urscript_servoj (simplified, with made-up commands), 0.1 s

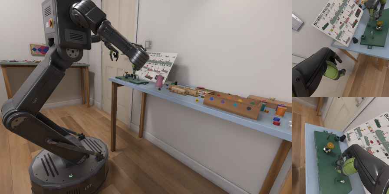R joints 45 37 -53 105 55 -66 3, 483 -92 863, 0 0 -100, 66 76 0, 10, tips 15 29 124, 15 65 126, 7 44 65, -10 42 58, -21 41 53. L joints 55 57 -47 99 78 -67 -8, 524 262 955, 1 0 -100, -77 64 0, 13, tips 15 -27 124, 15 -67 125, 6 -44 74, -10 -41 66, -21 -40 60. Torso joints 422. Base. Camera -280 -934 1005, 72 64 -28, 68 -72 9
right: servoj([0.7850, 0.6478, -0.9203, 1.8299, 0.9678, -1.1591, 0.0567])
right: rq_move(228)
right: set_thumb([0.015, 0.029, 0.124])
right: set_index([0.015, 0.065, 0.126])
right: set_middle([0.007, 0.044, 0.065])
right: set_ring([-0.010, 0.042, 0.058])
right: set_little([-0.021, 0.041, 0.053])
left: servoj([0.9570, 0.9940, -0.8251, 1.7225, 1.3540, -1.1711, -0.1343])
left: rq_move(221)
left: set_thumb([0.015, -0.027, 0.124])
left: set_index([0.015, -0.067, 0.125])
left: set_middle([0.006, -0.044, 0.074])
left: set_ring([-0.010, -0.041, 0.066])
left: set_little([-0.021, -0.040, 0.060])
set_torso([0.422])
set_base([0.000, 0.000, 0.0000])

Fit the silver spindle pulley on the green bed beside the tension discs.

right: servoj([0.7825, 0.6428, -0.9298, 1.8363, 0.9447, -1.1638, 0.0674])
right: rq_move(255)
right: set_thumb([0.016, 0.035, 0.123])
right: set_index([0.016, 0.058, 0.124])
right: set_middle([0.007, 0.045, 0.064])
left: rq_move(222)
left: set_little([-0.021, -0.039, 0.059])
set_base([0.000, 0.000, 0.0003])
